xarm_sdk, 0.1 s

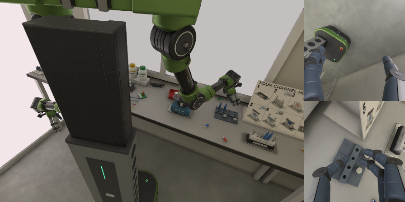R 493 -680 962, -12 -49 -86, -91 -30 29, 26, tips 0 -19 145, 12 30 146, -12 18 147. L 196 548 764, -4 -24 -97, 87 47 -15, 126, tips 0 75 145, 12 -74 147, -12 -74 147. Base. Camera -487 -251 1663, 77 13 -63, 19 -98 4
right.set_servo_cartesian([493.2, -679.9, 962.1, 161.4, -24.5, -64.1])
right.set_gripper_position(172)
right.move_thumb(0.0, -19.1, 145.1)
right.move_index(11.5, 29.6, 146.4)
right.move_middle(-11.5, 17.6, 146.8)
left.set_servo_cartesian([195.5, 548.4, 764.2, -171.1, 11.0, 120.4])
left.set_gripper_position(850)
left.move_thumb(0.0, 75.2, 145.4)
left.move_index(11.5, -74.1, 146.5)
left.move_middle(-11.5, -74.1, 146.5)
base.move(0.0, 0.0, 0.0)

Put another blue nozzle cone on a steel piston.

right.set_servo_cartesian([529.1, -656.2, 953.2, 162.0, -24.7, -61.3])
right.set_gripper_position(173)
right.move_thumb(0.0, -19.0, 144.8)
right.move_index(11.5, 29.8, 146.4)
right.move_middle(-11.5, 17.7, 146.7)
left.set_servo_cartesian([195.4, 548.3, 764.2, -171.1, 11.0, 120.4])
base.move(0.0, 0.1, 0.0)
